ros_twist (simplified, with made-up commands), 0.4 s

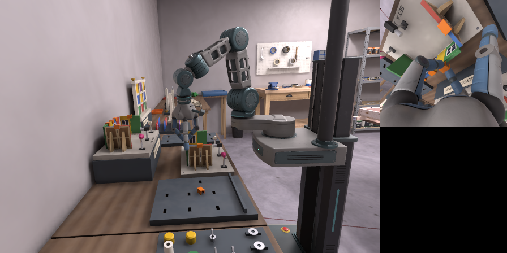R 490 62 123, 1 -16 -99, 100 7 0, 9, tips 0 -11 156, 109 0 151, 0 16 156, -109 0 151. Base. Camera 421 988 402, 5 -97 -24, -100 -4 -5

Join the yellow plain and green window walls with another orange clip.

twist: {linear: {x: -0.006, y: 0.000, z: -0.012}, angular: {x: -0.02, y: -0.04, z: 0.00}}
gripper: {position: 0.000}
thumb: {thumb_x: 0.000, thumb_y: -0.003, thumb_z: 0.003}
index: {index_x: 0.000, index_y: 0.000, index_z: 0.000}
middle: {middle_x: 0.000, middle_y: -0.002, middle_z: -0.002}
ring: {ring_x: 0.000, ring_y: 0.000, ring_z: 0.000}
cmd_vel: {linear: {x: 0.000, y: 0.000}, angular: {z: 0.000}}
